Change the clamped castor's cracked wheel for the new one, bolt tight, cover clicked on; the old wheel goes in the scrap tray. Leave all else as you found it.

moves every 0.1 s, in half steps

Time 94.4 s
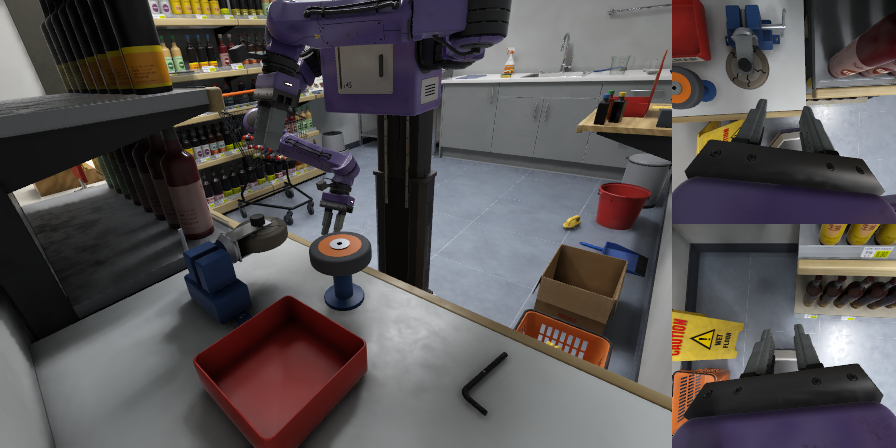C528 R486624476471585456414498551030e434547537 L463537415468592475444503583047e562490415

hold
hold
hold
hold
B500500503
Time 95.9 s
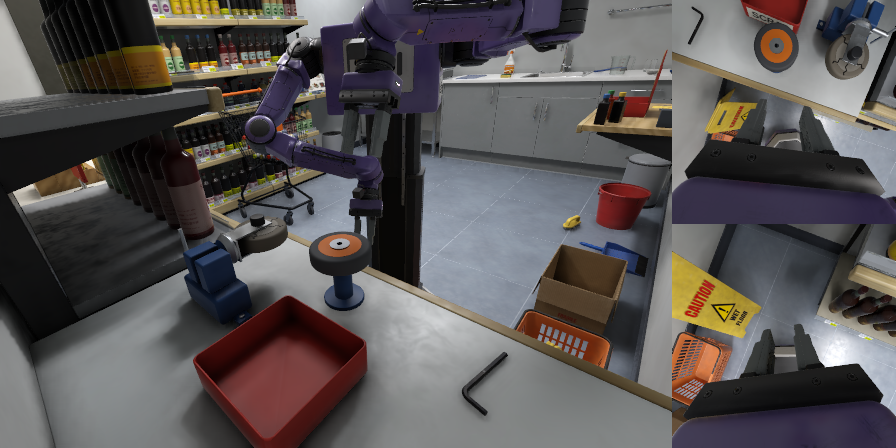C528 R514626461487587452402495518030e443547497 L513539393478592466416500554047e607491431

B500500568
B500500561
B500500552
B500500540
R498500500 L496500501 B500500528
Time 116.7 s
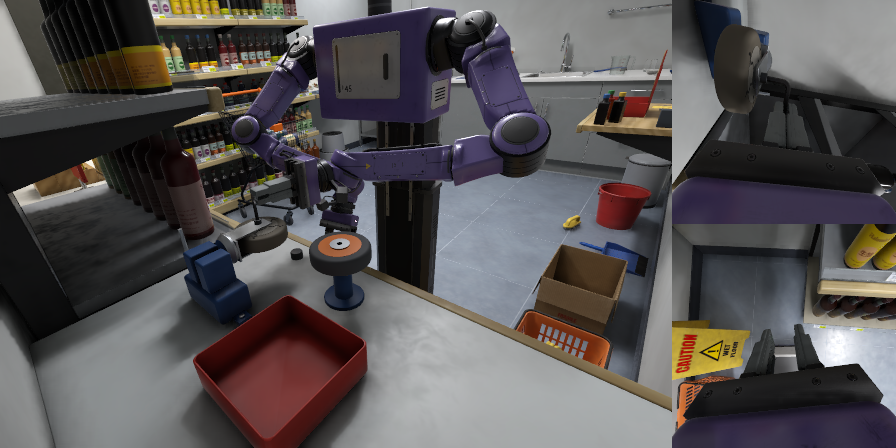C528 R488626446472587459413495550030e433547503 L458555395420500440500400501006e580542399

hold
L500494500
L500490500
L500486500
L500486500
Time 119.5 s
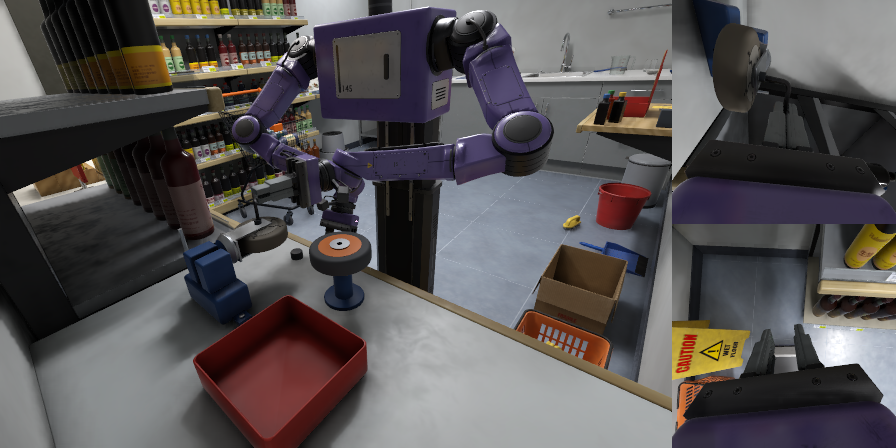C528 R488626446472587459413495550030e433547503 L458555395419499441501400500006e580542399

hold
hold
hold
L500498498
L500494498
L500490498
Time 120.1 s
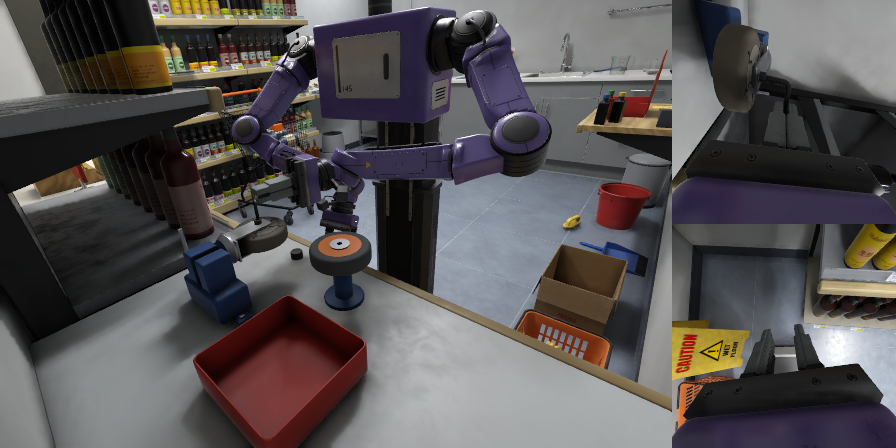C528 R488626446472587459413495550030e433547503 L458555395420500440500400499006e580542398

L500486500e502502502
hold
hold
hold
hold
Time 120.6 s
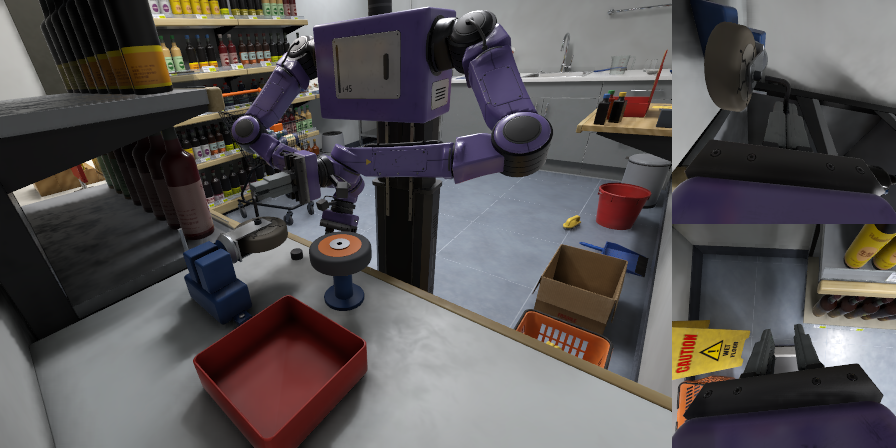C528 R488626446472587459413495550030e433547503 L458553395420500440500400499006e580542399

hold
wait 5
L498502498
L498504498498500502500
L498506498
L498508500
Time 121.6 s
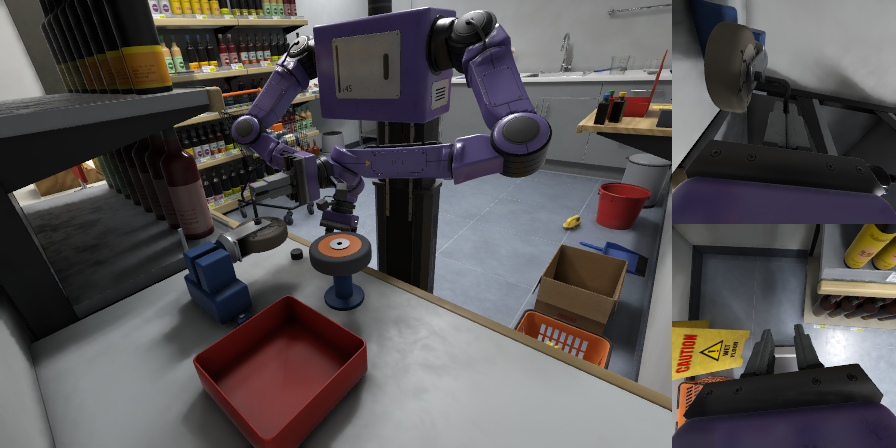C528 R488626446472587459413495550030e433547503 L458553394420499440501400500006e580542399

L498508500500494500500
L498506500500492500500
L500506500500500500500
L502504502500512500500
L504504501500510500500
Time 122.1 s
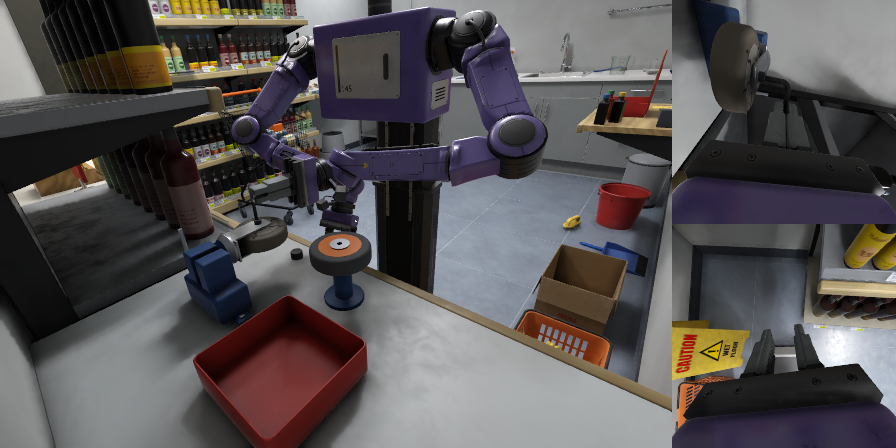C528 R488626446472587459413495550030e433547503 L458555395420499440501400500006e580543399

L502504500502502500500
L500504500502496498500
hold
hold
L500504500
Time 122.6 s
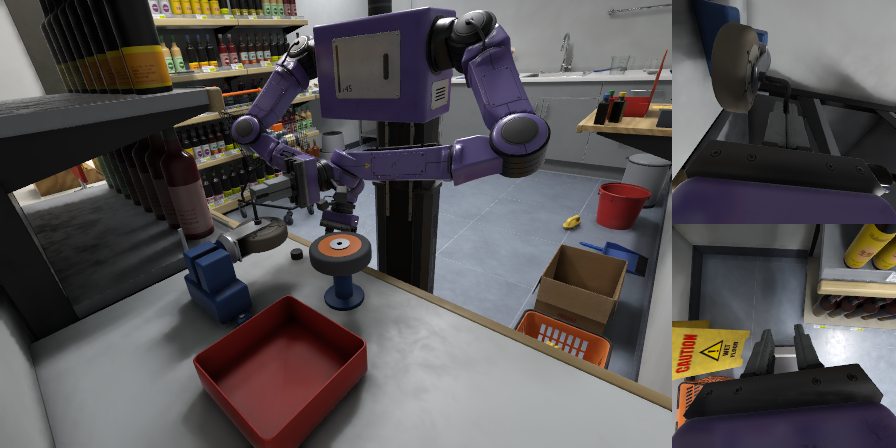C528 R488626446472587459413495550030e433547503 L458555395420499440501400500006e580543399

hold
hold
L500498500
L500494498
L500490498
L500486500
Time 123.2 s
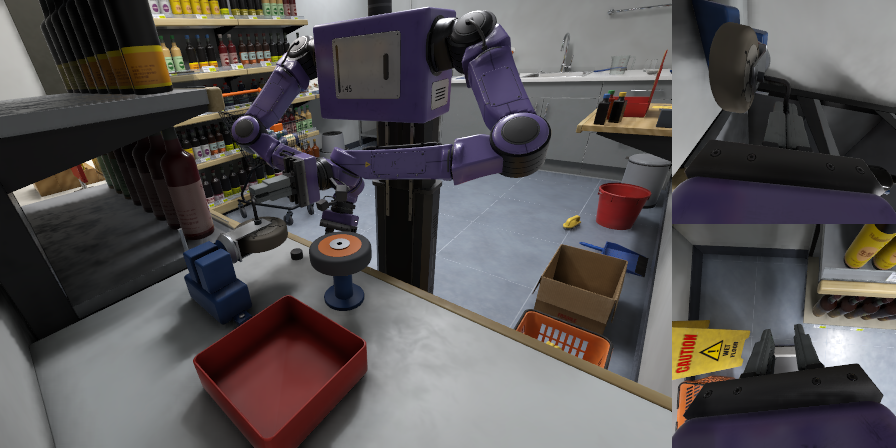C528 R488626446472587459413495550030e433547503 L458554394420500440500400499006e580542399

L500488500
hold
hold
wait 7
L500502502
L502504502
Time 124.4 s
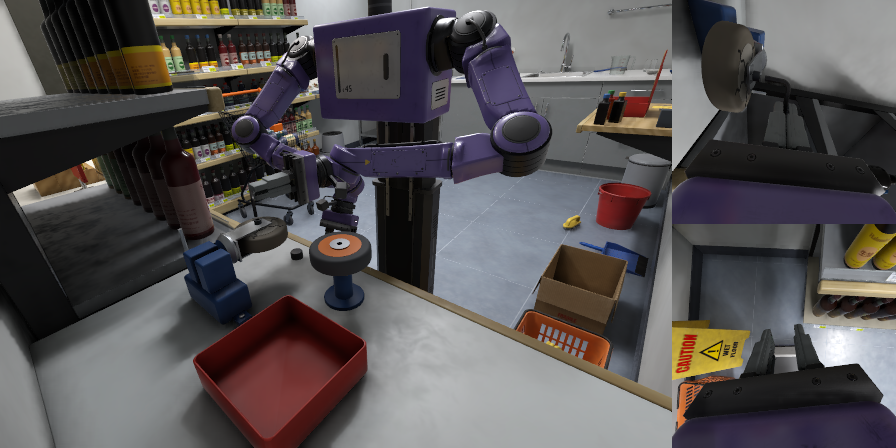C528 R488626446472587459413495550030e433547503 L458553394420500440500400499006e580542398

L502508502500500502500
L502508502500498502500
L498508500500494500500
L498506500500492500500
L500506502500502500500
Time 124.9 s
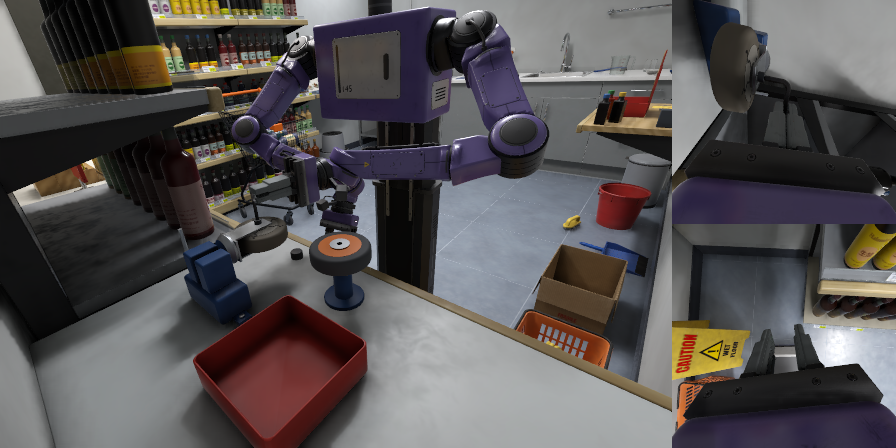C528 R488626446472587459413495550030e433547503 L458554395421500438501400499006e579543399

L504504501500512500500
L504504501500510500500
L502504500500502500500
L498502500500496500500
hold
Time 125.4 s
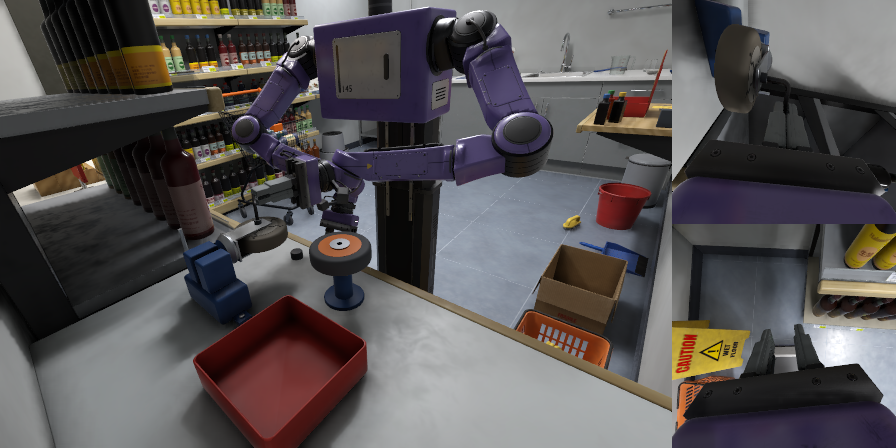C528 R488626446472587459413495550030e433547503 L458555395420500441501400499006e580542399

L498500502
hold
hold
hold
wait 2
L500502502500500500520
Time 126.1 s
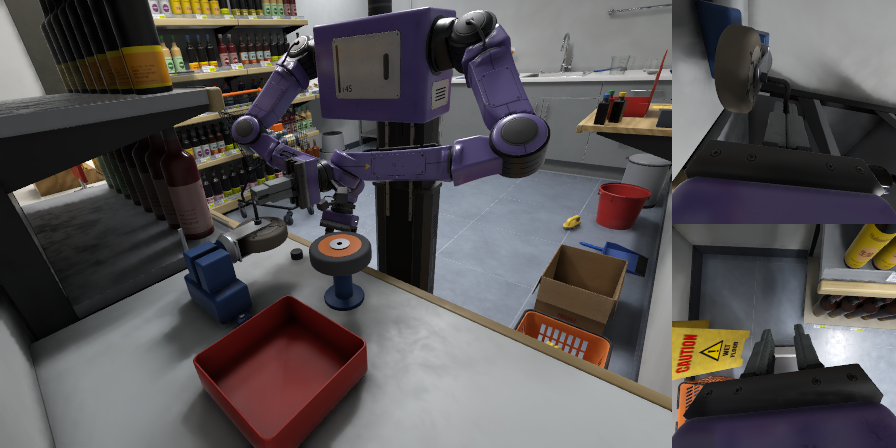C528 R488626446472587459413495550030e433547503 L458555395420499440501400500006e580543399

hold
hold
hold
L500500498
hold
L502500502
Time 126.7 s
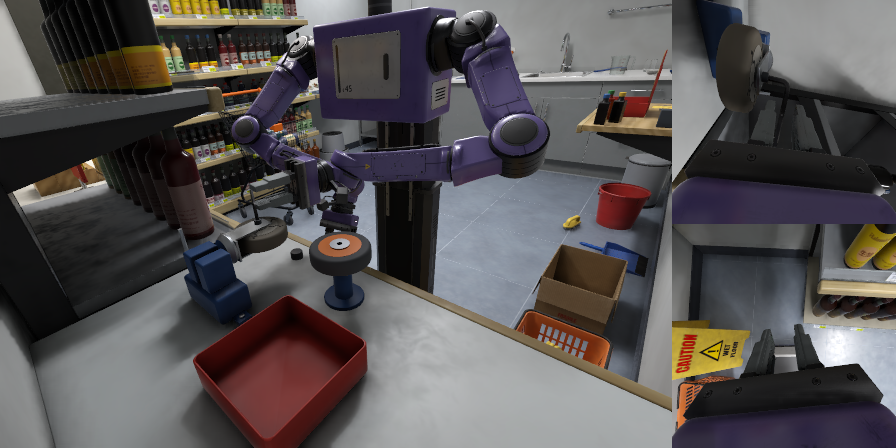C528 R488626446472587459413495550030e433547503 L458555395420499440501400500026e580543399

L518498514
L534498526499502496494
L539490533495506478500
L534482532490512457493
L522472525483518434500
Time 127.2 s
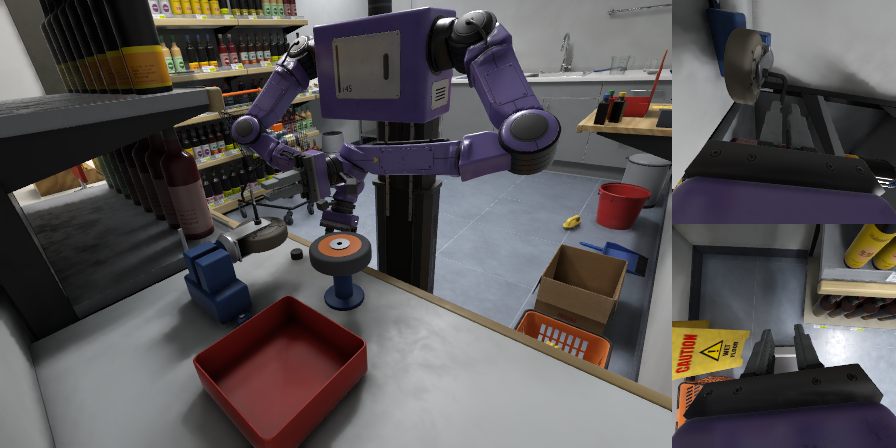C528 R488626446472587459413495550030e433547503 L463554399419506442491400502013e584540398

L511468521481524416495
L504466518477526406500e471406451
L504466516477528402494
L504470516479534402500
L502476514481540404500
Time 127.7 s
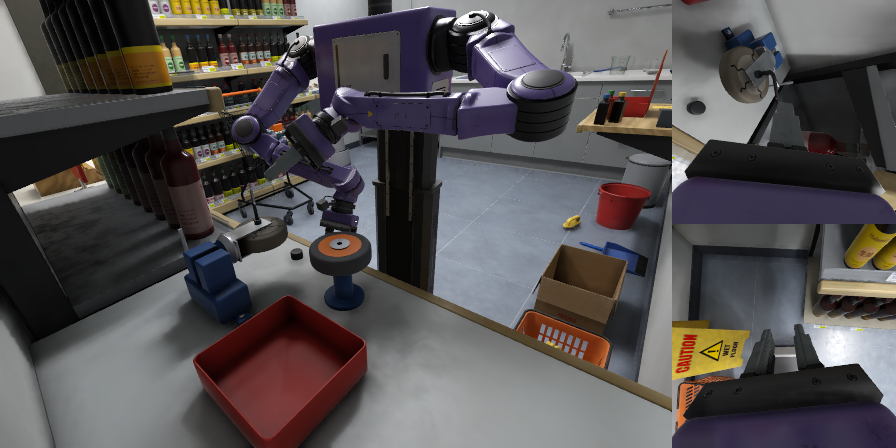C528 R488626446472587459413495550030e433547503 L465548402425543450443420518000e578522388

L499490510488548409500
L495502509492556412500
L493512507499562415500
L491516505501566419500e434446505
L491516505504566425500e431452509
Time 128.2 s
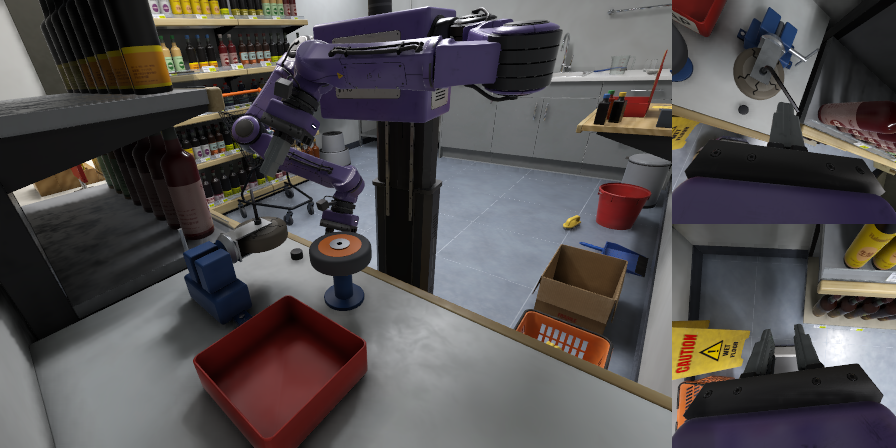C528 R488626446472587459413495550030e433547503 L464548403449580468419468549000e567505386

L493518505507562430500
L495528505506552443500
L496540503506542455500
L500550502504530469500
L502552500504518481500
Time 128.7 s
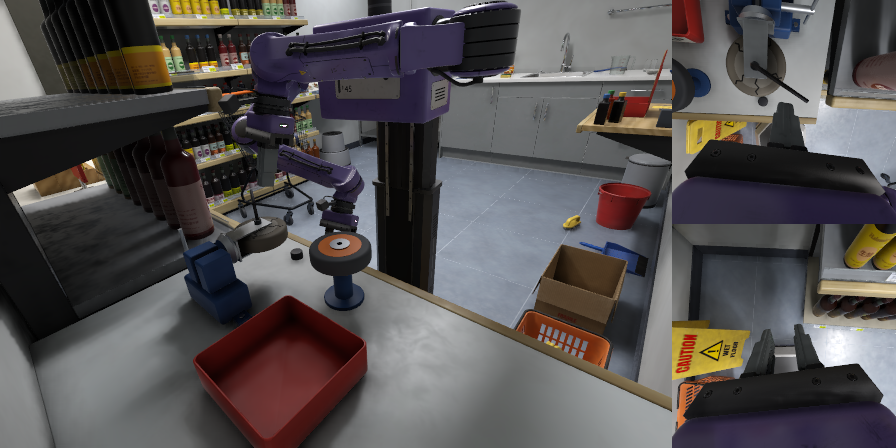C528 R488626446472587459413495550030e433547503 L462554404480597486437499578000e554499389

L502538500
L502522500
L500508502500502500500
hold
hold
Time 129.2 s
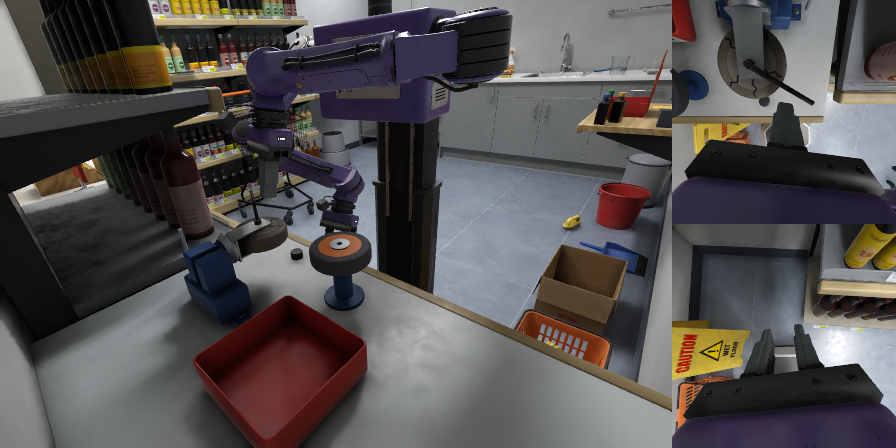C528 R488626446472587459413495550030e433547503 L462559404483598488440500580000e553501389

L500500500
L490500499
L470500500
L451500498
L439500494
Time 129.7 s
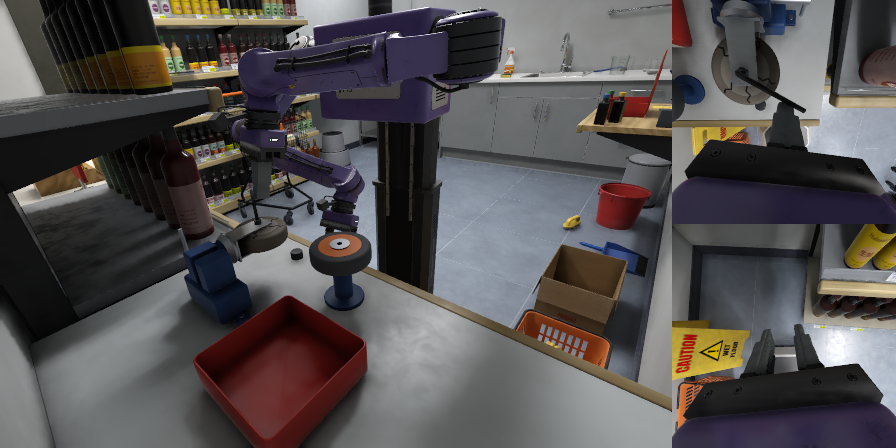C528 R488626446472587459413495550030e433547503 L458559403484598488440500580000e549501391

L436498486
L432498477
L431498465
L434500456
L446500447
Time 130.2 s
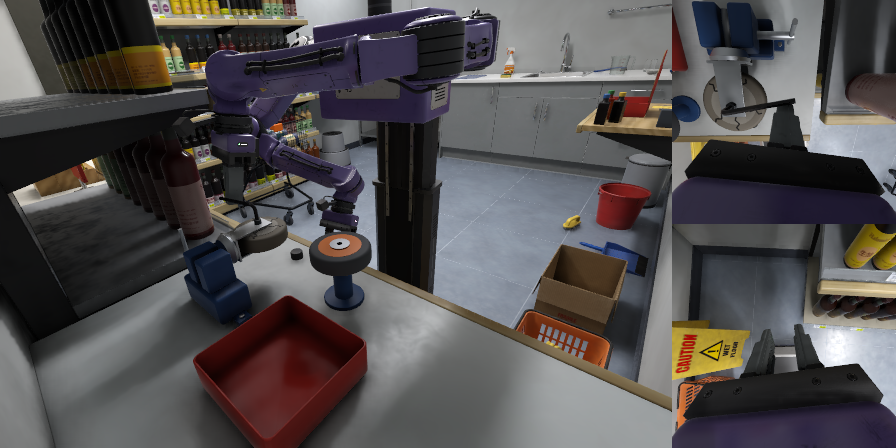C528 R487626446472587459413495550030e433547503 L445559398484598488440500580000e539501396

L464500438
L484498423
L502498411
L527498402
L559500397
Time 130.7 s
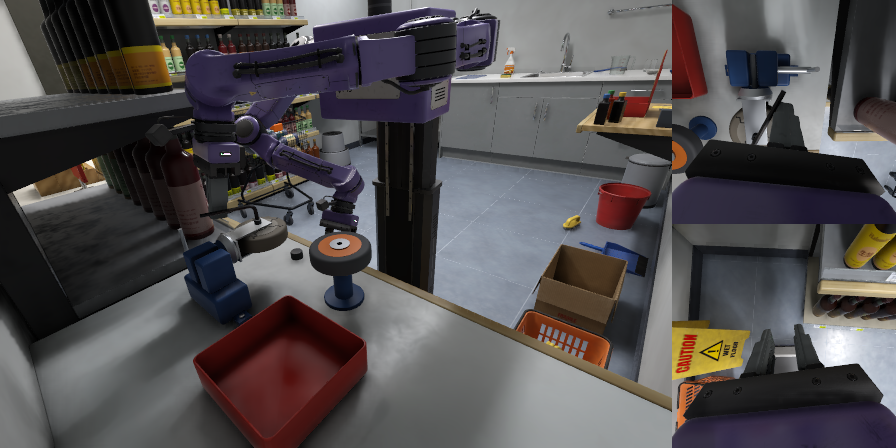C528 R487626446472587459413495550030e433547503 L444559382483598488440500580000e536501398

L591498411
L619498438
L627498483
L623498532e623498457
Re498502498 L595500578e595502473
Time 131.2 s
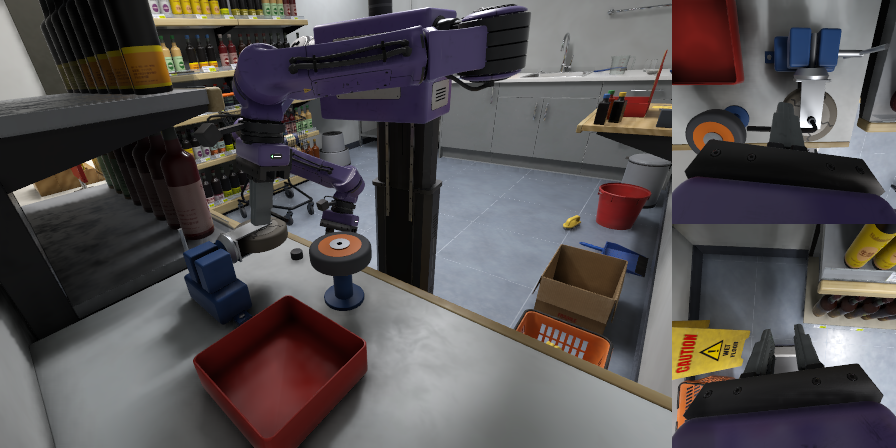C528 R488626446472587459413495550030e433547503 L465559374483598487440500580000e558501388

L557500611e553502487
Re498500498 L504500624e494502501
L453500617e440502516
L411500587
L382500542
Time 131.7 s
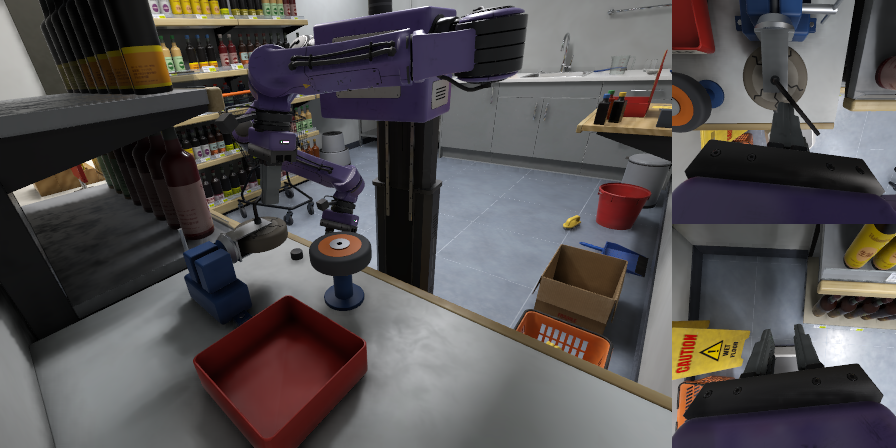C528 R488626446472587459413495550030e433547503 L463559395483598487440500580000e557501388

L381500488
L395498437
L434498400
L482498377
L535498382
